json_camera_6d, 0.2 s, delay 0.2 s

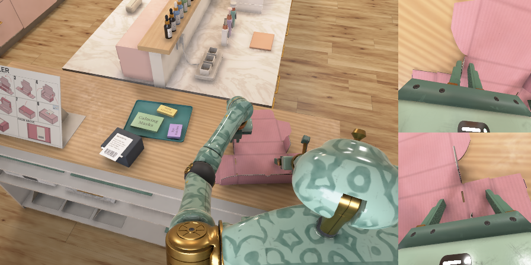R 352 110 1193, 1 2 100, 100 -2 -1, 94. L 141 27 1231, 1 52 86, 100 -2 0, 16. Base. Camera 1007, -2 -64 -76
{"right": {"position": [0.352, 0.110, 1.193], "rotation": [-0.019, -1.000, 0.019, 1.000, -0.019, -0.007], "gripper": 0.094}, "left": {"position": [0.141, 0.027, 1.231], "rotation": [-0.017, -0.857, 0.516, 1.000, -0.020, -0.001], "gripper": 0.016}, "base": [0.000, 0.000, 0.000]}

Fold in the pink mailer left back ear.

{"right": {"position": [0.353, 0.119, 1.205], "rotation": [-0.021, -1.000, 0.019, 1.000, -0.022, -0.011], "gripper": 0.095}, "left": {"position": [0.141, 0.027, 1.233], "rotation": [-0.017, -0.857, 0.515, 1.000, -0.020, 0.000], "gripper": 0.009}, "base": [0.000, 0.000, 0.000]}
